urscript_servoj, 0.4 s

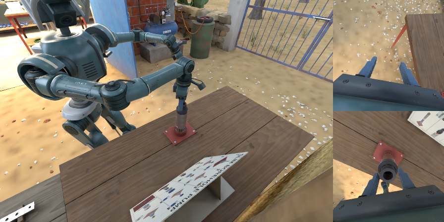R joints 89 10 -84 59 -94 95 53, 572 -56 226, 0 -1 -100, -8 -100 1, 52. L joints 57 70 -56 100 -124 75 53, 533 441 196, 47 20 -86, 40 -91 1, 64. Torso joints 439. Base. Camera 603 -638 725, -14 71 -69, 98 18 -1
servoj([1.5544, 0.1809, -1.4621, 1.0284, -1.6426, 1.6590, 0.9213]) # right
rq_move(133) # right
servoj([0.9934, 1.2185, -0.9781, 1.7407, -2.1593, 1.3016, 0.9172]) # left
rq_move(107) # left
set_torso([0.439])
set_base([0.000, 0.000, 0.0000])

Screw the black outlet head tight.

servoj([1.5629, 0.1770, -1.4784, 1.0141, -1.6283, 1.6568, 0.0610]) # right
set_base([0.000, 0.000, 0.0002])
